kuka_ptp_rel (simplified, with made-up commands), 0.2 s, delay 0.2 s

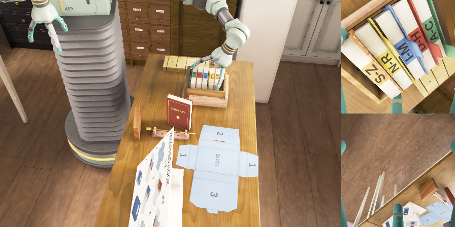R joints 104 22 -73 114 -116 131 139, 378 -60 348, 0 0 -100, 0 100 0, 142, tips 0 -82 147, 71 41 147, -71 41 147. L joints 60 81 -66 64 -108 115 -158, 359 592 125, -7 -40 -91, -17 -89 41, 142, tips 0 85 145, 66 -42 148, -67 -42 147. Torso joints 370. Base. Camera 1534 363 1098, -69 3 -72, 4 100 0

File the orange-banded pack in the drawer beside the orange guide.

R: PTP_REL {A1 -0.01, A2 0.08, A3 0.04, A4 0.09, A5 0.02, A6 0.00, A7 0.02}
L: PTP_REL {A1 -0.03, A2 0.07, A3 0.04, A4 0.19, A5 0.04, A6 -0.05, A7 0.14}
L: SET_index({index_x 10.6, index_y 0.3, index_z -1.9})
L: SET_middle({middle_x -10.5, middle_y 0.3, middle_z -1.9})
